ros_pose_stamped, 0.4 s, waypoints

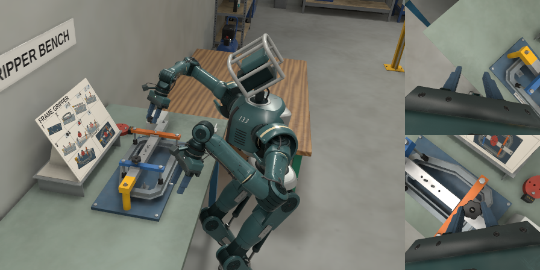R 443 -239 196, 39 14 -91, 34 -94 1, 38. L 483 344 259, 40 4 -92, 8 -100 0, 49. Base. Camera 779 1351 1086, -30 -80 -51, -95 32 5
right_pose: {position: {x: 0.4430, y: -0.2389, z: 0.1961}, orientation: {x: -0.962, y: -0.169, z: -0.210, w: 0.034}}
right_gripper: {position: 0.0385}
left_pose: {position: {x: 0.4828, y: 0.3442, z: 0.2592}, orientation: {x: -0.978, y: -0.041, z: -0.205, w: 0.011}}
left_gripper: {position: 0.0490}
base: {forward: 0.0000, left: 0.0000, turn_left: 0.000}

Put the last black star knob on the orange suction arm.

right_pose: {position: {x: 0.4319, y: -0.1982, z: 0.1957}, orientation: {x: -0.952, y: -0.220, z: -0.209, w: 0.048}}
right_gripper: {position: 0.0285}
left_pose: {position: {x: 0.4827, y: 0.3443, z: 0.2593}, orientation: {x: -0.978, y: -0.041, z: -0.205, w: 0.011}}
base: {forward: 0.0001, left: 0.0001, turn_left: 0.000}
